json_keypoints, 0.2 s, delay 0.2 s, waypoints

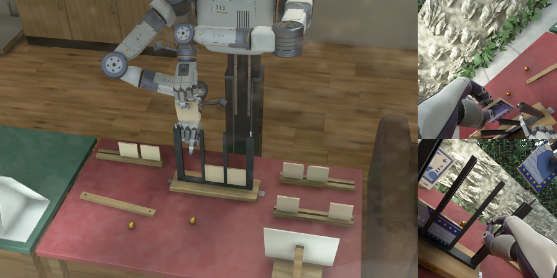R 449 -98 131, 50 0 -87, 87 0 50, 0, tips 33 78 95, 28 110 122, 5 41 64, -10 37 59, -22 37 54. L 497 -92 368, 0 12 -99, -100 0 0, 3, tips 16 -39 125, 24 -57 125, 7 -57 126, -10 -43 56, -22 -42 51. Base. Camera 1880 337 1419, -74 -19 -64, -22 97 -4
{"right": {"points": [388.8, -98.6, 234.9, 439.9, -98.4, 125.9, 457.3, -98.4, 135.9], "thumb": [32.8, 78.2, 94.6], "index": [28.5, 110.1, 121.7], "middle": [5.0, 40.5, 63.6], "ring": [-9.7, 37.2, 58.9], "little": [-21.9, 37.3, 54.2]}, "left": {"points": [497.0, -106.9, 487.5, 485.5, -92.1, 368.4, 508.3, -92.0, 368.4], "thumb": [15.7, -38.8, 124.8], "index": [24.1, -56.7, 125.2], "middle": [6.8, -56.6, 125.6], "ring": [-10.0, -43.3, 55.7], "little": [-22.0, -42.2, 50.7]}, "base": [0.0, 0.0, 0.000]}

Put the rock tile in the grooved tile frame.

{"right": {"points": [389.0, -98.0, 234.9, 439.9, -97.5, 125.8, 457.3, -97.3, 135.7], "thumb": [33.5, 77.7, 95.2], "index": [28.3, 109.1, 121.1], "middle": [5.1, 40.6, 63.5], "ring": [-9.8, 37.3, 58.8], "little": [-21.7, 37.3, 54.1]}, "left": {"points": [501.6, -104.6, 463.1, 492.1, -90.3, 344.0, 512.1, -90.3, 344.0], "thumb": [17.2, -48.8, 121.8], "index": [23.2, -52.0, 123.6], "middle": [6.3, -51.6, 123.5], "ring": [-10.3, -42.6, 55.8], "little": [-21.7, -42.3, 50.8]}, "base": [0.0, -0.7, 0.000]}
